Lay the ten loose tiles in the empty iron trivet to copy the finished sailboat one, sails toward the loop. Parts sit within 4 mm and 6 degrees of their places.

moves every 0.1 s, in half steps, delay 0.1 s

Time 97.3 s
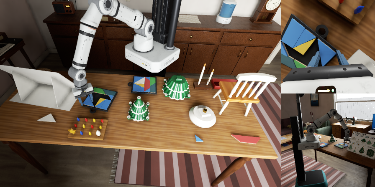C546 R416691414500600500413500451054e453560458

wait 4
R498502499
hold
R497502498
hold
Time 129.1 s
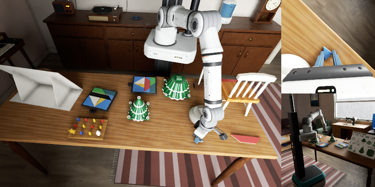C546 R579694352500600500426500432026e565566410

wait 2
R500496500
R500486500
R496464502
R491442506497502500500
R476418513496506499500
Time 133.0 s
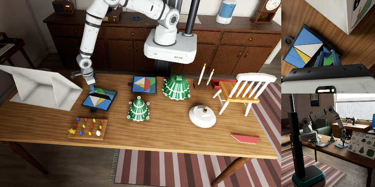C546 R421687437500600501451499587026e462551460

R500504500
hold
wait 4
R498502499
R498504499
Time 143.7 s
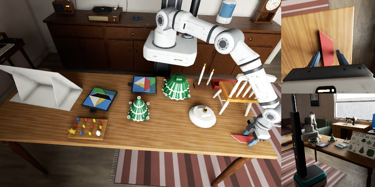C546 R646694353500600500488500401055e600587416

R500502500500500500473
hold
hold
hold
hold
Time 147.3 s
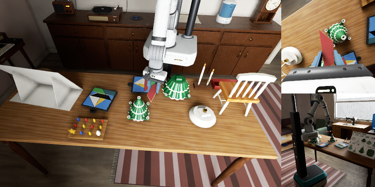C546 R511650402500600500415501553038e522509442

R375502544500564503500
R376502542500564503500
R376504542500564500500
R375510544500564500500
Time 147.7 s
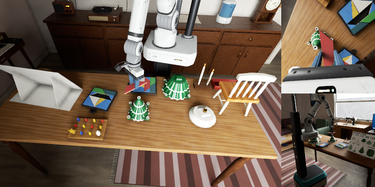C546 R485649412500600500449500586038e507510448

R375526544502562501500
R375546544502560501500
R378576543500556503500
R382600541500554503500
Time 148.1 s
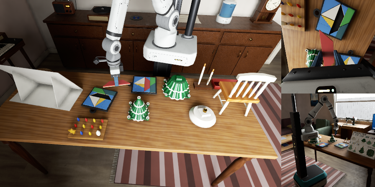C546 R459656421501600500492500600038e488519451

R398614535500546503500
R419616528500536500500
R443600518499524502500
R463576510500514503500
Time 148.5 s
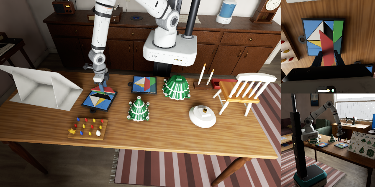C546 R440679429501600500523500597038e469539450

R482546504500506503500
R494526501
hold
hold
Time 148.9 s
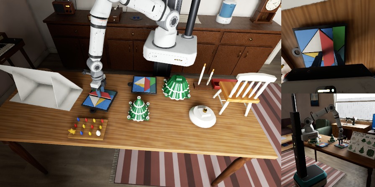C546 R436687430500600500527500596038e466545449

R500502500
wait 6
R500504500
hold
R498504499
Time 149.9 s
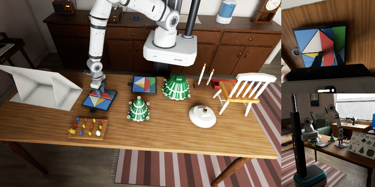C546 R436688430500600500527500596038e466545449

R498506499
R500508500
R500510500
R500510500
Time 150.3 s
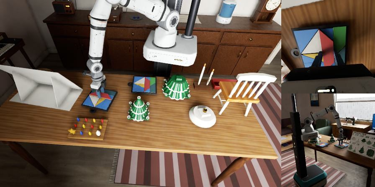C546 R436689429500600500527500596038e466546448

R499508502
R499506502
hold
hold
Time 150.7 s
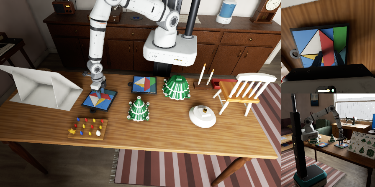C546 R436690430500600500527500596038e465547448

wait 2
R502504501500500500510
R502504501500500500506
hold
R500504500
hold
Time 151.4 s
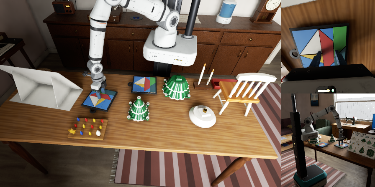C546 R436690430500600500527500596044e465547448

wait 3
R500500500
R500496500500500500540
R500482500500500500540
R501468498500500500540
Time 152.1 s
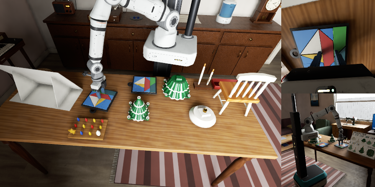C546 R436688430500600500527500596044e466545449

R506452495500500500540
R511440491500500500540
R520430485500500500540
R530426479500500500540
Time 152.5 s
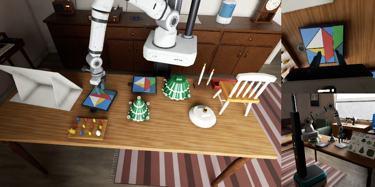C546 R439676428499600500527500596055e472535450

R535426476501500498540
R535434476501500498540
R532448479500500500537
R526462481
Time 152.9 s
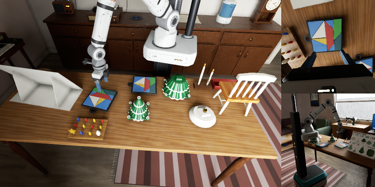C546 R446661423499600500527500596091e483524451

R515478489
R506490495
R504498498
hold
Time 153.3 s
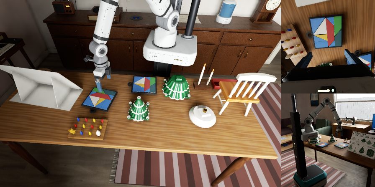C546 R448658421499600500527500596110e486521451

R500502500
hold
hold
hold
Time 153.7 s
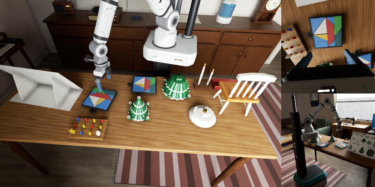C546 R448658421499600500527500596110e485521451

hold
hold
hold
hold
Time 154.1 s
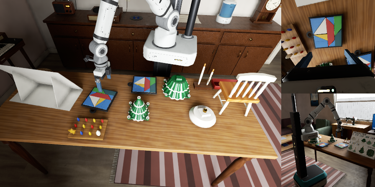C546 R448658421499600500527500596110e485521451

hold
hold
hold
hold
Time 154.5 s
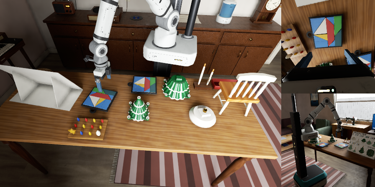C546 R448658421499600500527500596110e485521451

done
